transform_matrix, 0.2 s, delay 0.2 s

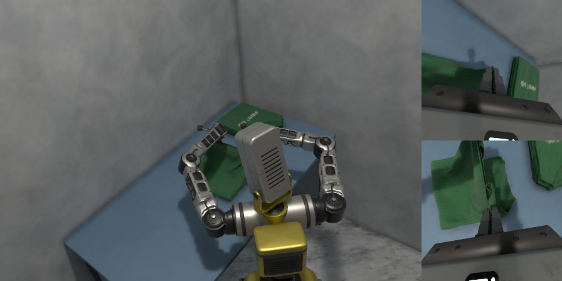R 568 37 178, 43 29 -85, 74 -66 15, 3. L 720 215 179, 68 26 -68, 67 -59 45, 4. Base. Camera -882 152 1404, 79 3 -61, -6 -99 -13
right matrix: 0.515 0.739 0.434 0.568 0.696 -0.656 0.291 0.037 0.500 0.152 -0.853 0.178; gripper: 0.003
left matrix: 0.288 0.669 0.685 0.720 0.762 -0.593 0.259 0.215 0.580 0.447 -0.681 0.179; gripper: 0.004
base: 0.000 0.000 0.000

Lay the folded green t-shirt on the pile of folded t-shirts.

right matrix: 0.497 0.734 0.464 0.588 0.706 -0.653 0.276 0.019 0.505 0.190 -0.842 0.134; gripper: 0.001
left matrix: 0.302 0.662 0.686 0.741 0.769 -0.595 0.236 0.198 0.564 0.456 -0.688 0.134; gripper: 0.003
